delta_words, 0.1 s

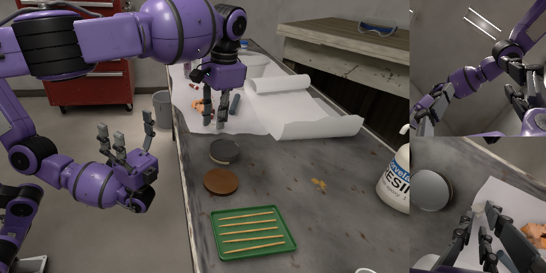R 55 345 589, 0 100 0, -42 0 91, 17. L -156 308 487, 0 -100 0, -57 0 -82, 94. Camera 1169, 3 56 83, 100 -5 0

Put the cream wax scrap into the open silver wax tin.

R right 12 up 17 near 38 cw 5 close 5 L right 0 tipaway 0
